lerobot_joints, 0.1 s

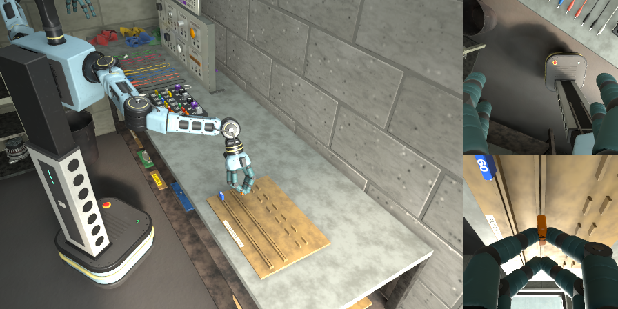R joints 102 124 -105 65 61 -71 -22, 31 -837 947, -23 -39 -89, 86 -51 0, 1, tips 19 -7 130, 19 10 131, -19 5 130, -19 -4 130. L joints 153 52 -122 98 -52 107 -50, 401 269 1262, 0 0 -100, 0 -100 0, 112, tips 19 66 131, 19 -66 131, -19 -66 131, -19 66 131. Torso joints 731. Base. Camera -776 -1250 1828, 68 39 -63, 50 -86 1
{"right_j1.pos": 102.3, "right_j2.pos": 123.7, "right_j3.pos": -105.3, "right_j4.pos": 64.7, "right_j5.pos": 60.5, "right_j6.pos": -71.3, "right_j7.pos": -21.7, "right_grip.pos": 1, "right_thumb_x.pos": 18.6, "right_thumb_y.pos": -7.3, "right_thumb_z.pos": 129.9, "right_index_x.pos": 18.6, "right_index_y.pos": 10.2, "right_index_z.pos": 130.7, "right_middle_x.pos": -18.6, "right_middle_y.pos": 4.9, "right_middle_z.pos": 129.7, "right_ring_x.pos": -18.6, "right_ring_y.pos": -4.1, "right_ring_z.pos": 130.0, "left_j1.pos": 153.3, "left_j2.pos": 52.4, "left_j3.pos": -122.1, "left_j4.pos": 97.7, "left_j5.pos": -52.1, "left_j6.pos": 106.5, "left_j7.pos": -49.8, "left_grip.pos": 100, "left_thumb_x.pos": 18.6, "left_thumb_y.pos": 66.1, "left_thumb_z.pos": 131.0, "left_index_x.pos": 18.6, "left_index_y.pos": -66.1, "left_index_z.pos": 131.0, "left_middle_x.pos": -18.6, "left_middle_y.pos": -66.1, "left_middle_z.pos": 131.0, "left_ring_x.pos": -18.6, "left_ring_y.pos": 66.1, "left_ring_z.pos": 131.0, "t1.pos": 731.2, "forward.pos": 0.0, "left.pos": 0.0, "turn_left.pos": 0.0}

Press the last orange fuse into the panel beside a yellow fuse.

{"right_j1.pos": 101.9, "right_j2.pos": 124.1, "right_j3.pos": -104.6, "right_j4.pos": 65.9, "right_j5.pos": 60.2, "right_j6.pos": -72.0, "right_j7.pos": -21.0, "right_grip.pos": 0, "right_thumb_x.pos": 18.6, "right_thumb_y.pos": 22.4, "right_thumb_z.pos": 108.9, "right_index_x.pos": 18.6, "right_index_y.pos": -32.2, "right_index_z.pos": 93.9, "right_middle_x.pos": -18.6, "right_middle_y.pos": -34.1, "right_middle_z.pos": 93.5, "right_ring_x.pos": -18.6, "right_ring_y.pos": 35.3, "right_ring_z.pos": 93.0, "left_j1.pos": 153.3, "left_j2.pos": 52.4, "left_j3.pos": -122.1, "left_j4.pos": 97.7, "left_j5.pos": -52.1, "left_j6.pos": 106.6, "left_j7.pos": -49.8, "left_grip.pos": 100, "left_thumb_x.pos": 18.6, "left_thumb_y.pos": 66.1, "left_thumb_z.pos": 131.0, "left_index_x.pos": 18.6, "left_index_y.pos": -66.1, "left_index_z.pos": 131.0, "left_middle_x.pos": -18.6, "left_middle_y.pos": -66.1, "left_middle_z.pos": 131.0, "left_ring_x.pos": -18.6, "left_ring_y.pos": 66.1, "left_ring_z.pos": 131.0, "t1.pos": 731.2, "forward.pos": 0.0, "left.pos": 0.0, "turn_left.pos": 0.0}
